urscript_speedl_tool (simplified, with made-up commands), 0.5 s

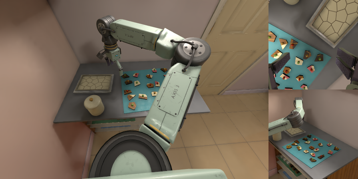R -120 396 489, 0 100 1, -62 -1 78, 120. Base. Camera 541, 0 77 64, 100 0 0

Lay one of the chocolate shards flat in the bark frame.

speedl(in_tool([-0.151, -0.116, 0.031, 0.01, 0.00, 1.06]), a=5)
rq_move(0)
set_base([0.000, 0.000, 0.000])
